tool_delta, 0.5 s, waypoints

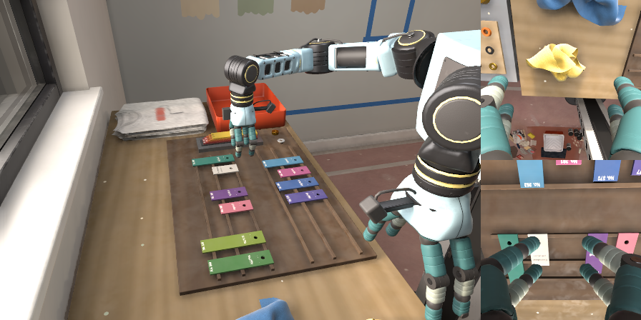R 0 508 870, 0 100 1, 21 1 -98, 45, tips 19 -31 131, 19 31 131, -19 31 131, -19 -31 131. L 215 363 312, 0 100 0, -25 0 97, 112, tips 19 66 131, 19 -66 131, -19 -66 131, -19 66 131. Base. Camera 1434, -1 54 84, 100 1 0

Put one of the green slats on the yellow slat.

R443702521499500500501t500500500i500500500m500500500r500500500 L500499500500500500500 B500500500
